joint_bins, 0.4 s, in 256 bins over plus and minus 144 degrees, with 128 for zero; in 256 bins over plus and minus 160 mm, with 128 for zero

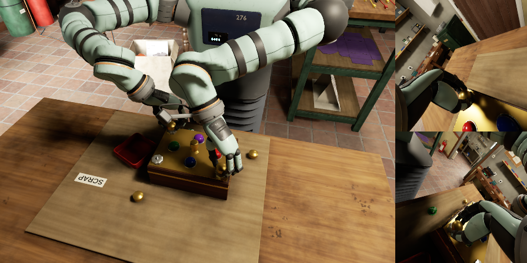R joints 94 54 -72 88 147 -81 -32, 506 -77 114, 0 -1 -100, -24 97 -1, 18, tips 12 24 104, 20 55 105, 5 55 105. L joints 116 28 -99 69 123 -116 159, 607 73 114, -1 1 -100, -52 -86 0, 18, tips 14 -23 104, 20 -55 105, 5 -54 105. Torso joints 210. Base. Camera 947 119 558, -68 -20 -70, -26 97 -2

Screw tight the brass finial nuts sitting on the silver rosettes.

137 136 116 147 91 151 183 10 128 128 128 128 127 128 128 128 128 118 142 141 146 103 150 86 9 127 126 128 128 130 128 128 130 127 128 128 128 128
